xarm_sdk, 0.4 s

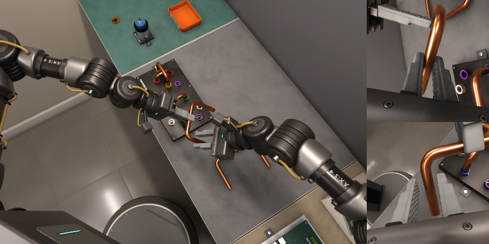R 470 -55 1014, -19 69 -70, 97 26 0, 26. L 517 3 1023, 22 -82 -53, -14 51 -85, 13. Base. Camera 271 -113 1745, 30 16 -94, 44 -90 -2
right.set_servo_cartesian([469.6, -54.5, 1013.6, 179.8, -46.0, 105.2])
right.set_gripper_position(199)
left.set_servo_cartesian([516.9, 2.7, 1022.6, -122.1, -0.2, -164.8])
left.set_gripper_position(99)
base.move(0.0, 0.0, 0.0)

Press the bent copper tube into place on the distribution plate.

right.set_servo_cartesian([484.7, -100.5, 1019.2, 173.1, -33.5, 117.5])
right.set_gripper_position(246)
left.set_servo_cartesian([533.6, 11.4, 1020.6, -135.0, 7.8, -172.3])
left.set_gripper_position(0)
base.move(0.1, 0.0, 0.0)
